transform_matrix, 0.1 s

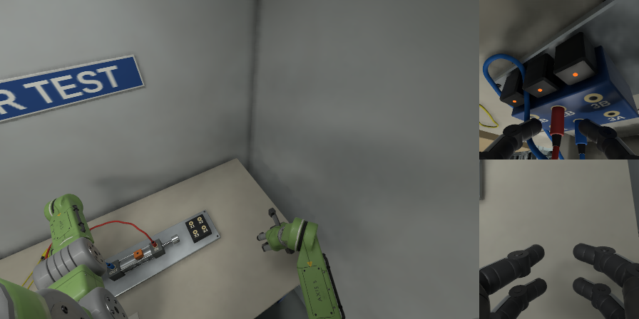R 428 -97 121, 37 21 -91, 50 -87 0, 26, tips 18 -21 146, 18 21 146, -18 21 146, -18 -20 146. L 289 586 71, -57 9 -82, -13 -99 -2, 126, tips 18 87 141, 18 -84 142, -18 -24 146, -18 28 147. Base. Camera 112 4 869, 68 2 -73, 3 -100 0
right matrix: 0.786 0.496 0.370 0.428 0.450 -0.868 0.208 -0.097 0.425 0.003 -0.905 0.121; gripper: 0.026; thumb: 0.018 -0.021 0.146; index: 0.018 0.021 0.146; middle: -0.018 0.021 0.146; ring: -0.018 -0.020 0.146
left matrix: 0.815 -0.127 -0.566 0.289 -0.091 -0.992 0.093 0.586 -0.573 -0.024 -0.819 0.071; gripper: 0.126; thumb: 0.018 0.087 0.141; index: 0.018 -0.084 0.142; middle: -0.018 -0.024 0.146; ring: -0.018 0.028 0.147
base: 0.000 0.000 0.000

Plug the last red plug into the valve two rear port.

right matrix: 0.786 0.496 0.370 0.428 0.449 -0.868 0.209 -0.097 0.425 0.002 -0.905 0.121; thumb: 0.018 -0.021 0.147; index: 0.018 0.021 0.147; ring: -0.018 -0.021 0.146
left matrix: 0.815 -0.128 -0.566 0.295 -0.092 -0.992 0.092 0.585 -0.573 -0.022 -0.820 0.081; gripper: 0.114; thumb: 0.018 0.063 0.146; index: 0.018 -0.063 0.147; middle: -0.018 -0.028 0.146
